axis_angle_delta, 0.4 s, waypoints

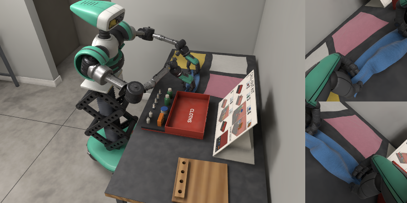R 555 61 20, 0 8 -100, 99 16 1, 17, tips 16 33 124, 21 64 125, 4 65 125, -12 63 122, -28 65 109. L 562 247 20, 0 -9 -100, -98 18 -1, 18, tips 15 -32 123, 21 -64 125, 4 -68 125, -13 -64 122, -28 -66 109. Base. Camera 722 -1254 975, -23 74 -63, 96 26 -5

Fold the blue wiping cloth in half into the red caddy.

right position: 0.0 0.0 0.0; gripper: 0.0; thumb: 0.1 1.7 -0.6; index: 0.0 -1.0 -0.3; middle: 0.0 -0.6 -0.2; ring: 0.0 -0.4 0.0; little: 0.0 -0.4 0.0
left gripper: 1.0; thumb: 0.0 -0.7 -0.1; index: 0.0 0.6 -0.1; middle: 0.0 0.4 0.1; ring: 0.0 0.4 0.0; little: 0.0 0.5 0.0
base: 0.0 0.0 0.0
